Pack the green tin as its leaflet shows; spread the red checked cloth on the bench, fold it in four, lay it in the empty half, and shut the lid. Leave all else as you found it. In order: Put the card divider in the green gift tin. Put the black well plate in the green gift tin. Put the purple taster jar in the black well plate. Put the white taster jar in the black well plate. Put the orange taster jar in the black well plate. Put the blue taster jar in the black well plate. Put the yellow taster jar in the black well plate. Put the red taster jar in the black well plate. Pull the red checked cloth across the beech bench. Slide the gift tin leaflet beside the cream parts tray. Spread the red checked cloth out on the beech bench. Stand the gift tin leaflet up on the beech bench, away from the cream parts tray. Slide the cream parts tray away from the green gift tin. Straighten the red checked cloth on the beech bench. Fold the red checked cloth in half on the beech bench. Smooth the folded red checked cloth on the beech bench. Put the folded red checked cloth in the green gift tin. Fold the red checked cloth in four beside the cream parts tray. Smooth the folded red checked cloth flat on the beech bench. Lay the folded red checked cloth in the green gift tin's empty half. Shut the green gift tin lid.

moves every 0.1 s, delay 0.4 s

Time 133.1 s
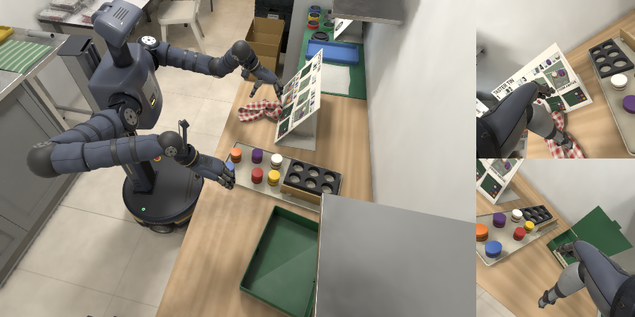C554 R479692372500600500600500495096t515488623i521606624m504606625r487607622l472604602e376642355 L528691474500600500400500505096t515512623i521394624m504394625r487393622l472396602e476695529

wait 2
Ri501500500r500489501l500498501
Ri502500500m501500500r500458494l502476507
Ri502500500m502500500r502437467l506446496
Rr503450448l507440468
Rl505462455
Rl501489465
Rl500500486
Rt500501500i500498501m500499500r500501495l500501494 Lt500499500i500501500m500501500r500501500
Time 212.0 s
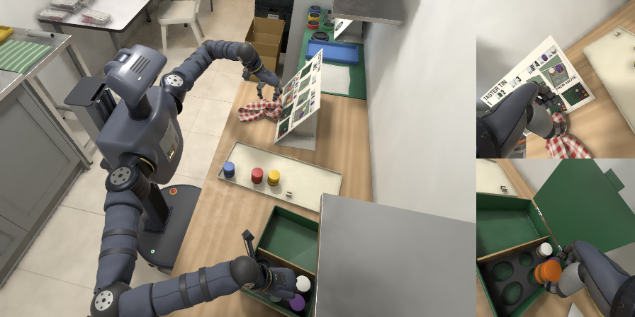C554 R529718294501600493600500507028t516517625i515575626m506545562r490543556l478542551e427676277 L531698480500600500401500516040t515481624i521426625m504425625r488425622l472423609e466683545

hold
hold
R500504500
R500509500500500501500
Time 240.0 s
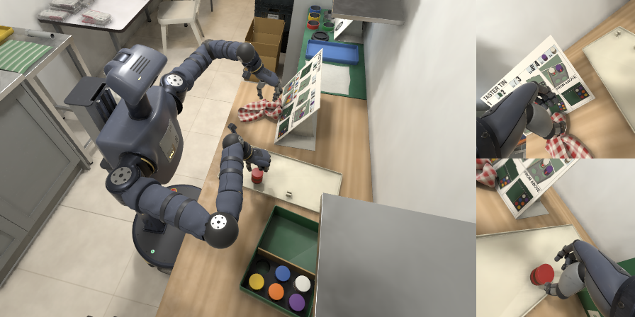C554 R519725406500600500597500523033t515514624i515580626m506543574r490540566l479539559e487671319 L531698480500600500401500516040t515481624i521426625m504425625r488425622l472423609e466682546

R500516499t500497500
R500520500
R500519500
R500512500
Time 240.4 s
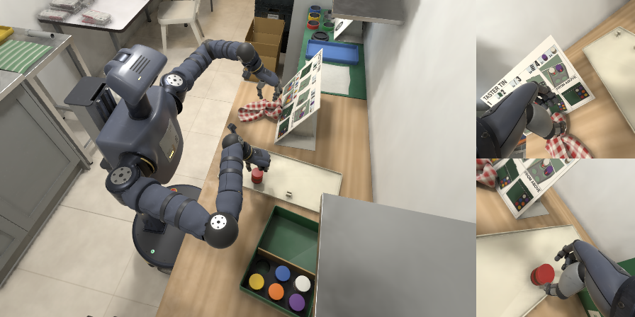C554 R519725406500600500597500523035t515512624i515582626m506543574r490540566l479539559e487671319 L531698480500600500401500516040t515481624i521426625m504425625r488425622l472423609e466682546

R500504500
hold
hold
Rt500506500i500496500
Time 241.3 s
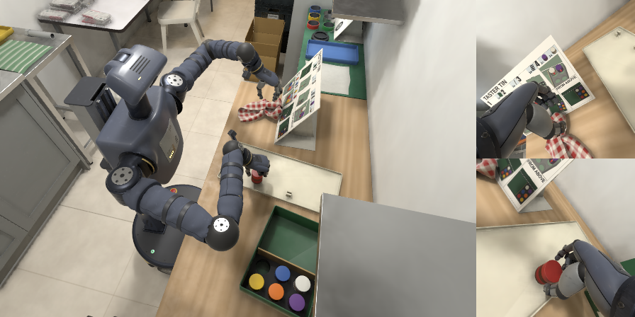C554 R519734406500600500597500523034t515513624i515581626m506543574r490540566l479539559e488677320 L531698480500600500401500516040t515481624i521426625m504425625r488425622l472423609e466682546

Rt500501500i500497500
Rt501506499i501494499m500500499r500500499l500500499
Rt501511498i501490498m500500497r500500497l501500497
Rt501512498i501489498
Rt500513498i501488498m500500497r500500497l501501497
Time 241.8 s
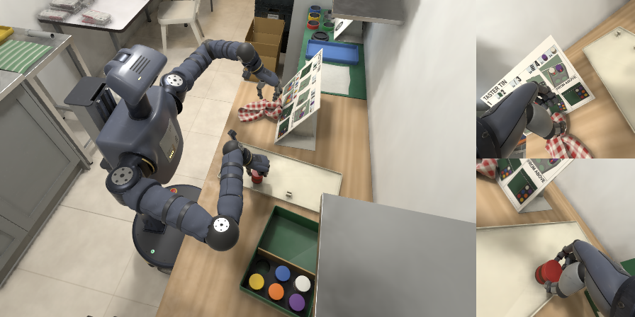C554 R519734406500600500597500523028t515517625i515576626m506543574r490540565l479539559e488677320 L531698480500600500401500516040t515481624i521426625m504425625r488425622l472423609e466682546

Rm500500497r500500497l501500497
Rt501512498m500500497l500500498
Rm500500497r500500497l500500498
hold
Rm500500497r500501497l500501498
R500495500
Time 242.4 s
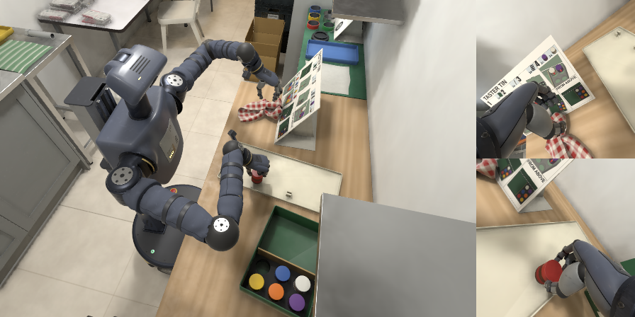C554 R519734406500600500597500523026t515518624i515575625m507543570r490540561l479539555e488677320 L531698480500600500401500516040t515481624i521426625m504425625r488425622l472423609e466682546

R500486500
R500474500t500512498m500501498r500501499l500501499e499483501
R500463500e497475500 Le500503499
R499462500
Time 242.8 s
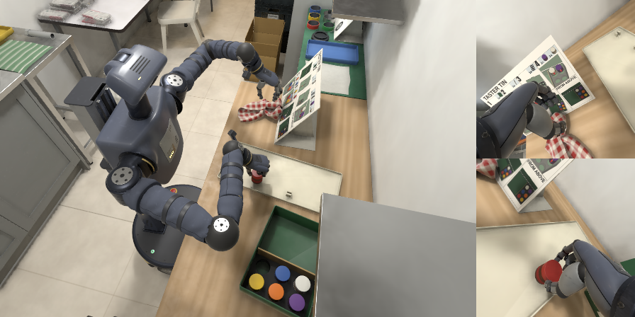C554 R519734406500600500597500523026t515518624i515575625m507543566r490541558l479540553e488677320 L531698480500600500401500516040t515481624i521426625m504425625r488425622l472423609e466682546

R499470500m500501499r499501499l500501499
R500481499
hold
R500498500
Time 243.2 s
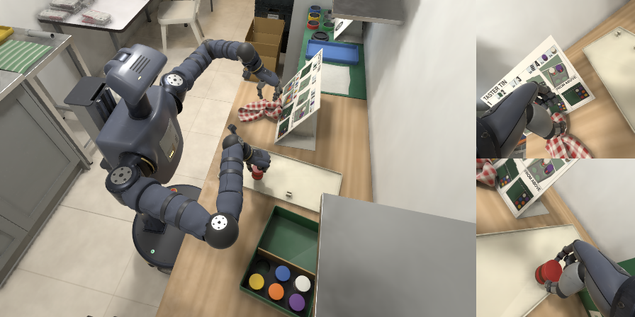C554 R519724406500600500597500523027t515518624i515575625m507544564r490542557l478541552e487670319 L531698480500600500401500516040t515481624i521426625m504425625r488425622l472423609e466683545

hold
hold
R500498488
R501497475
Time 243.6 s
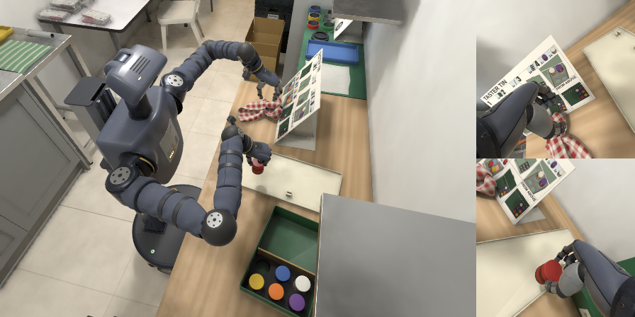C554 R519715406500600500597500523027t515518624i515575625m507545563r490543556l478542551e486665319 L531698480500600500401500516040t515481624i521426625m504425625r488425622l472423609e466683545

R501496460
R500495450e467501456
R500494444e461502456
R500493444e457504457
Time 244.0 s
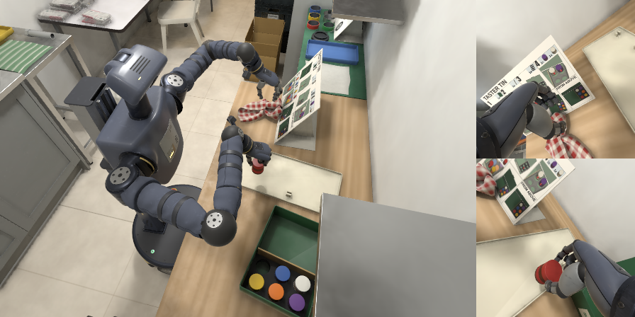C554 R519715405500600500597500523027t515518624i515575625m507545563r490543556l478542551e486666318 L531698480500600500401500516040t515481624i521426625m504425625r488425622l472423609e466683545

R500494445e456506462
R501494445e455505467
R501495444
R500495444
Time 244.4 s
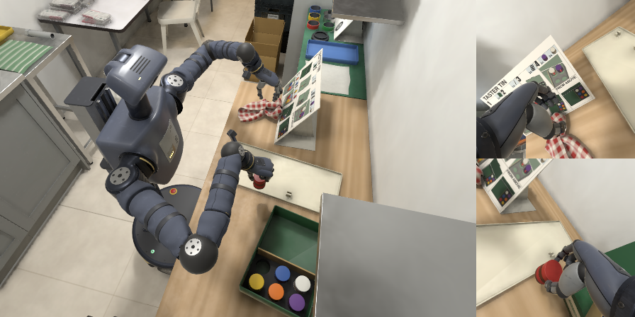C554 R520713385500600500597500523027t515518624i515575625m507545563r490543556l478542551e473667301 L531698480500600500401500516040t515481624i521426625m504425625r488425622l472423609e466683545

R500495445
R501496445
R501498444
R500500444
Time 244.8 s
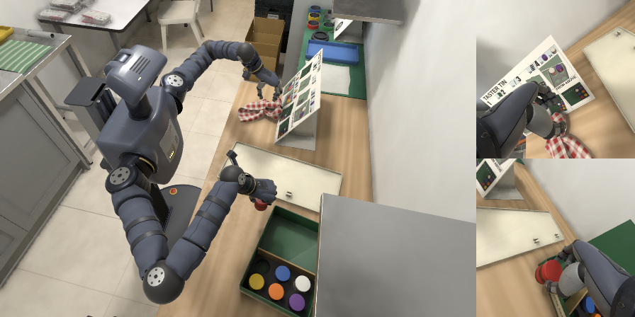C554 R520710361500600500597500523027t515518624i515575625m507545563r490543556l478542551e454669286 L531698480500600500401500516040t515481624i521426625m504425625r488425622l472423609e466683545

R500504445500500499500
R500510449
R500521464
R500530481
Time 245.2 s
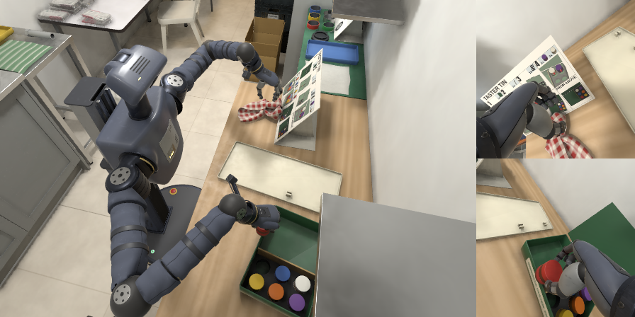C554 R520709337500600500597500523027t515518624i515575625m507545563r490543556l478542551e436673279 L531698480500600500401500516040t515481624i521426625m504425625r488425622l472423609e466683545

R500531493e494503500
R500525498e497501500
R500513500
hold
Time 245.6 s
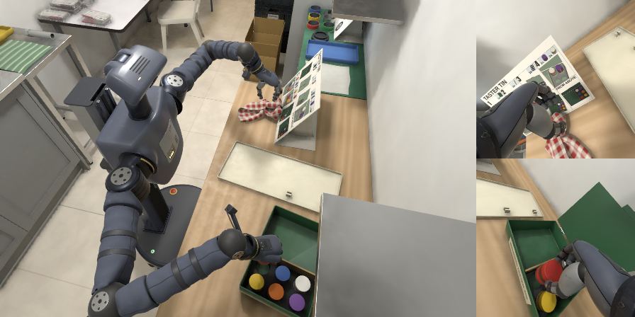C554 R520714316501600501597499523027t515518624i515575625m507545563r490543556l478542551e425677277 L531698480500600500401500516040t515481624i521426625m504425625r488425622l472423609e466683545

hold
R499504501
R500509500
R500514500
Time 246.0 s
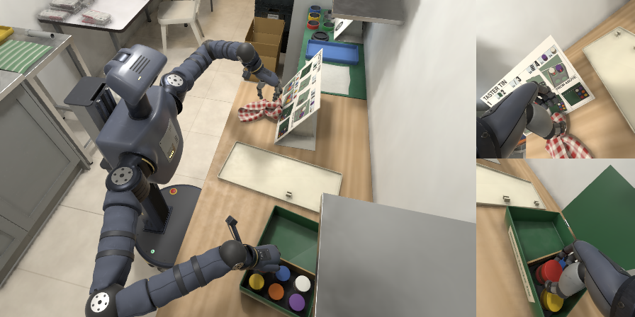C554 R520724315501600500597499523027t515518624i515575625m507545563r490543556l478542551e423678276 L531698480500600500401500516040t515481624i521426625m504425625r488425622l472423609e466683545

R500516500
R500516500
R500515500
R500509500
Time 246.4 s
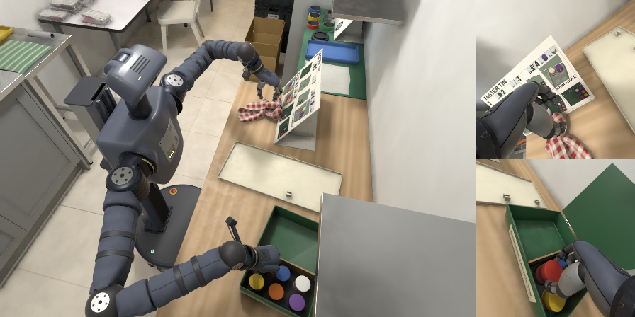C554 R520726315501600500597499523027t515518624i515575625m507545563r490543556l478542551e423678276 L531698480500600500401500516040t515481624i521426625m504425625r488425622l472423609e466683545

hold
hold
Rt500509499i501491499
Rt500503500i500497500
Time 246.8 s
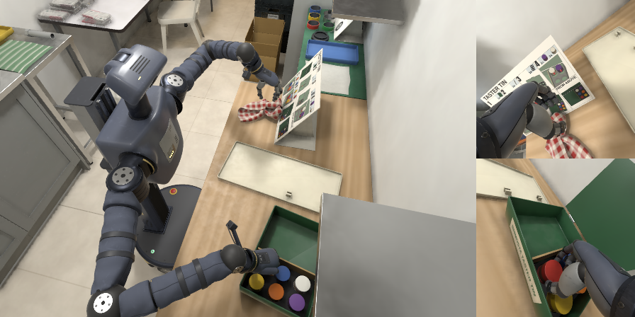C554 R520733314501600500597499523027t515518624i515575625m507545563r490543556l478542551e423680276 L531698480500600500401500516040t515481624i521426625m504425625r488425622l472423609e466683545

Rt500499500i500501500
Rt500498500i500502500
Rt500497500i500503500
Rt500497500
Rt500498500i500502500m500499502r500499501l500499501
Rm500499505r501497503
Rm500500506r500498506l501498505
Rm500500506l501499503
R500499500m500500506r500500503l501499506
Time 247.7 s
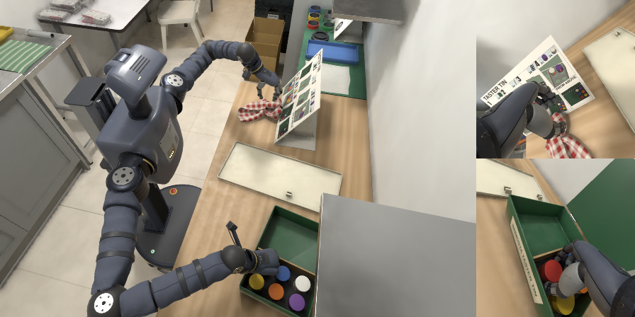C554 R520734315501600500597499523032t514515624i514579626m507545563r490543556l478542551e423680276 L531698480500600500401500516040t515481624i521426625m504425625r488425622l472423609e466683545

R499490500m500499505r500500502
R499478500r500500502l500499504
R498469502500503500500r500500502l500500502
R496466504500507500500r500500502
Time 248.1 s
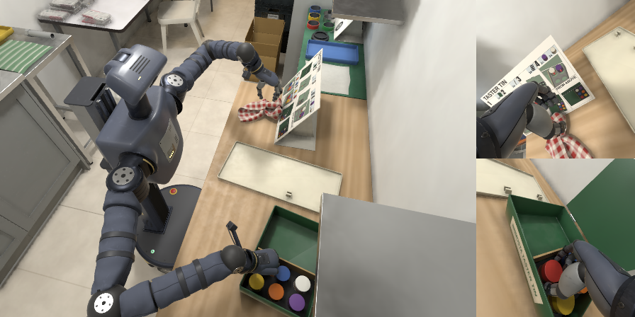C554 R520734314501600500597499523033t514514624i515580626m507544569r490540561l478540555e423680276 L531698480500600500401500516040t515481624i521426625m504425625r488425622l472423609e466683545

R493475506500513500500r500500502
R490487507500517500500
R489495508500518500500
R489498508500519499500
